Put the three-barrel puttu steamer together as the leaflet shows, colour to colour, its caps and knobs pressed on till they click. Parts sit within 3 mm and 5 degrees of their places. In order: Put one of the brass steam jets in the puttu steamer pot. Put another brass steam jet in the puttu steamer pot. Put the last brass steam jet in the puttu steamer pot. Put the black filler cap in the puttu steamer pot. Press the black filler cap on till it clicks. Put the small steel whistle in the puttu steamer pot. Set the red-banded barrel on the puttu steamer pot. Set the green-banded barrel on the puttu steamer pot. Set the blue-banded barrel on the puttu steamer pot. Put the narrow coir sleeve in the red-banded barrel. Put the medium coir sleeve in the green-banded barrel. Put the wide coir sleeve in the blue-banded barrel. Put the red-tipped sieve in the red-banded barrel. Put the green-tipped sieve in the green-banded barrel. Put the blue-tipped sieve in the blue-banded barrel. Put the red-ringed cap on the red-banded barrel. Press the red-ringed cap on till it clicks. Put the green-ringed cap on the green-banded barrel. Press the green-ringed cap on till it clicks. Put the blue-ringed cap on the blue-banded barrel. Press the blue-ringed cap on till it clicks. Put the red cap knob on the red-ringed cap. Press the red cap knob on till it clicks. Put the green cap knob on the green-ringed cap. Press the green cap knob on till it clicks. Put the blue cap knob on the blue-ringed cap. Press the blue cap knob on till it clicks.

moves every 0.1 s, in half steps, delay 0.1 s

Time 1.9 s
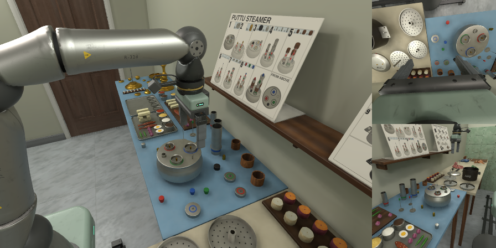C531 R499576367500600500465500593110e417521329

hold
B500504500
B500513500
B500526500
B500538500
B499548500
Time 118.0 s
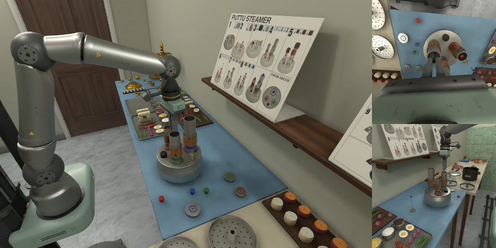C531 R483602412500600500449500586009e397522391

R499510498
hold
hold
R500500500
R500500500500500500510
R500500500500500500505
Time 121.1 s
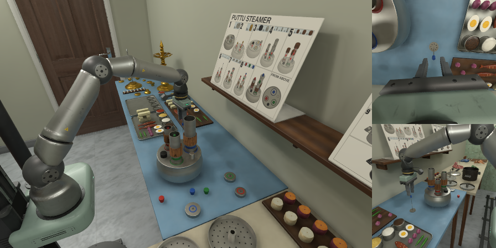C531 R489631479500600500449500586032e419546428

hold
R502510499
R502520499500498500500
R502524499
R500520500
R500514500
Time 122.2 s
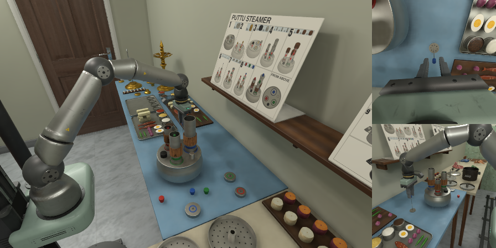C531 R490636478500600500448500585012e420548429

hold
R500496500
R500480500
R499460498
R500434491
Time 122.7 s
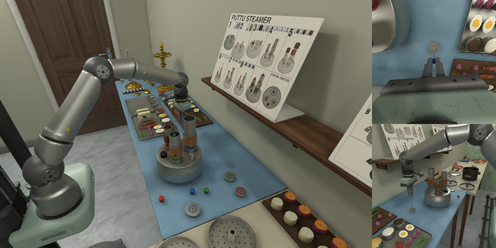C531 R490633478500600500448500585008e420547428

R498412485
R496404477
R497406470
R496410461
R494410457e478474473
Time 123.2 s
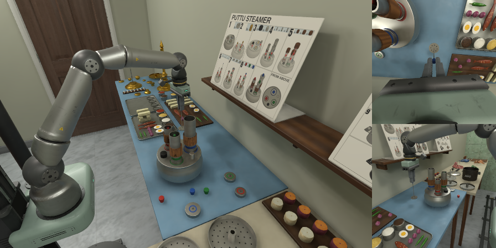C531 R489609472500600500448500585008e415540422

R493412456
R492414454
R497416446
R499418445
R502422443
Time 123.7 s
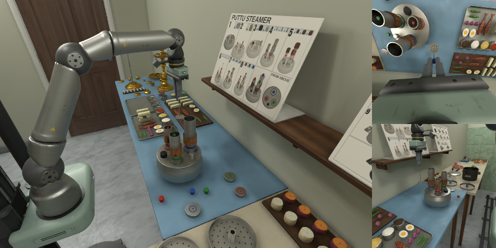C531 R487584459500600500448500585008e410533413

R508426438
R519432432
R530444428
R541464426
R544484431
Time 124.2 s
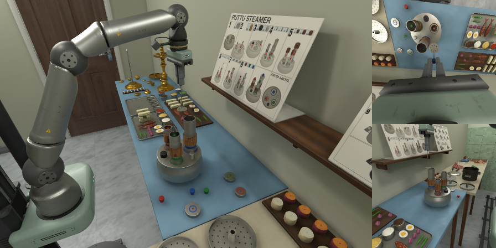C531 R492566440500600500448500585008e411530406

R534504451
R520518470
R507514489
R502506496
hold
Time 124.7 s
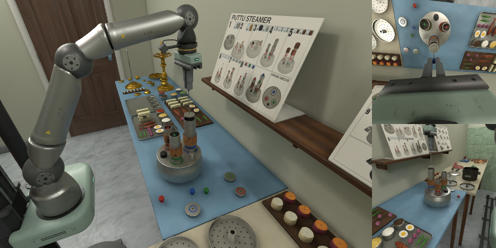C531 R498567430500600500448500585008e415532403

hold
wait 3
R500510500
R501518502
R501520502
R500520500
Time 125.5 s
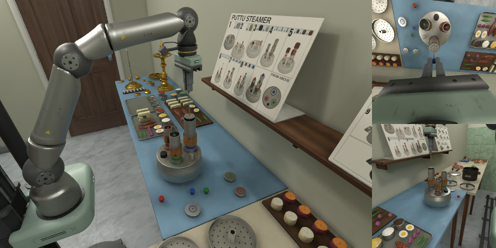C531 R498570430500600500448500585008e415531402

R500528500
R500542500
R500556500
R500568500
R500572500
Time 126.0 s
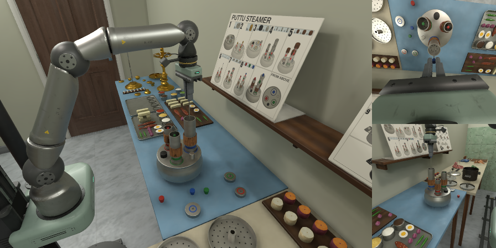C531 R498580430500600500448500585008e413530402

R500572500
R500566500
R500560500
R500542500
R500524500
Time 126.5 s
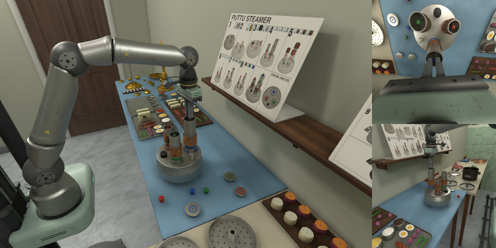C531 R498599430500600500448500585008e413530403

R500512500
R500504500
hold
hold
R500500500500500500510
R500500500500500500505
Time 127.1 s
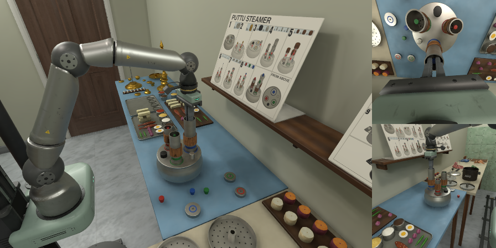C531 R498603430500600500448500585008e413531403

hold
hold
R500490500
R500472500
R510466490
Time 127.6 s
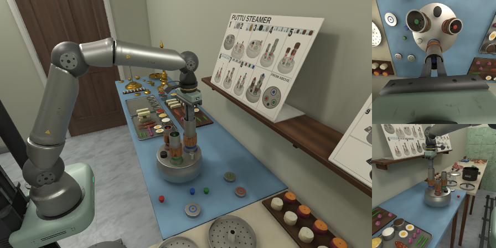C531 R498601430500600500448500585013e413531403

R527474475
R546498460
R560526447e547526505
R566548442500502500540
R565556444500500500540
